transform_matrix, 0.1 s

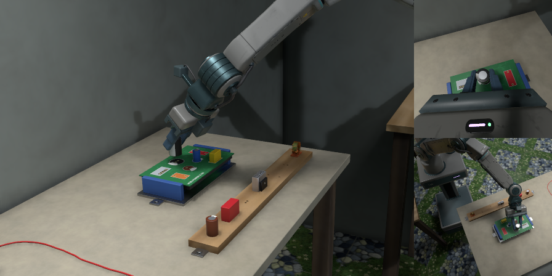R 689 383 90, 64 -8 -76, -13 -99 0, 28. Camera -1 1240 490, 54 -77 -34, -83 -56 -4
matrix: 0.759 -0.129 0.639 0.689 -0.098 -0.992 -0.084 0.383 0.644 0.001 -0.765 0.090; gripper: 0.028

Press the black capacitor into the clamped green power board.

matrix: 0.759 -0.128 0.639 0.689 -0.097 -0.992 -0.083 0.382 0.644 0.001 -0.765 0.088; gripper: 0.000
